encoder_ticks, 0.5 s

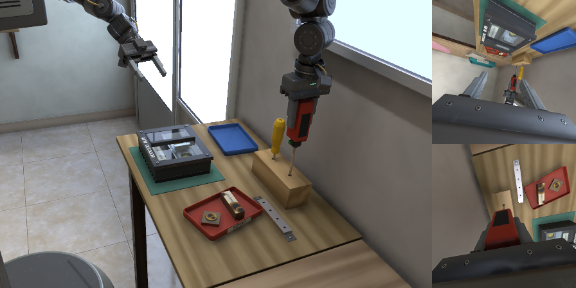R joints 92 52 -121 61 -63 15 32, 550 -572 232, 1 0 -100, -94 33 -2, 42. L joints 60 21 -93 89 -24 10 51, 463 -86 220, -9 -88 -47, 99 -10 0, 70. Torso joints 911. Base. Camera -219 -1026 658, 63 59 -50, 71 -70 6
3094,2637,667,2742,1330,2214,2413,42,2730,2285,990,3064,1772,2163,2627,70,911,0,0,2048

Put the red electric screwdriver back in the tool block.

3076,2633,670,2734,1344,2212,2414,32,2730,2285,990,3065,1772,2163,2626,70,911,0,0,2048
